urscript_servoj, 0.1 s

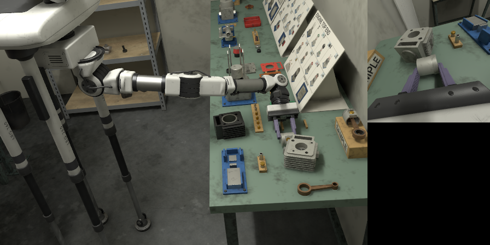R joints -4 83 -109 34 -134 101 116, 940 58 30, 23 -85 -47, -97 -26 -1, 45. Torso joints 603. Base. Camera 1020 -1065 912, -32 75 -57, 95 29 -15
servoj([-0.0783, 1.4526, -1.9067, 0.5959, -2.3346, 1.7661, 2.0246])
rq_move(150)
set_torso([0.603])
set_base([0.000, 0.000, 0.0000])

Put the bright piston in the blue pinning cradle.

servoj([-0.0714, 1.4614, -1.9010, 0.6114, -2.3313, 1.7743, 2.0332])
rq_move(173)
